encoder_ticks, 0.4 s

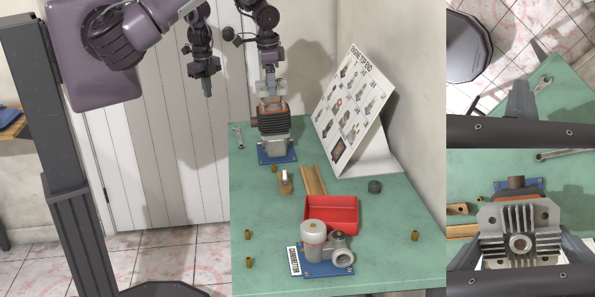R joints 115 3 -127 80 -59 30 12, 533 -16 231, 0 0 -100, 41 91 0, 94. L joints 107 53 -126 113 -65 1 -109, 426 252 151, 0 0 -100, 97 25 0, 0. Torso joints 810. Base. Camera -99 -1223 755, 31 83 -47, 91 -41 -11
3353,2086,604,2962,1378,2385,2180,94,3264,2648,612,3330,1305,2056,813,0,810,0,0,2048

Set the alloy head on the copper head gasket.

3341,2090,604,2965,1388,2370,2181,84,3264,2650,611,3331,1306,2055,813,0,810,0,0,2048
